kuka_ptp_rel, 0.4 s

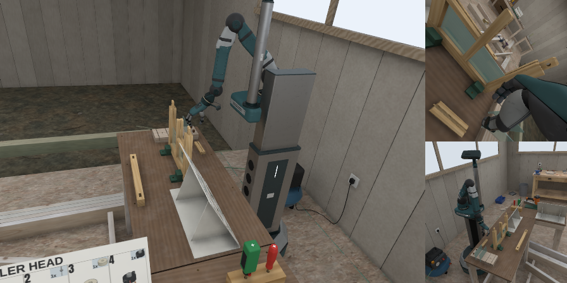R joints -69 36 140 -30 -22, 197 370 178, 21 -9 -97, 5 100 -8, 44, tips 15 17 125, 21 77 126, 4 77 125. Torso joints 770. Base. Camera -1253 893 929, 80 -35 -49, -36 -93 9

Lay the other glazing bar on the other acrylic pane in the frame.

PTP_REL {A1 0.31, A2 15.37, A3 -3.92, A4 -8.59, A5 -1.08}
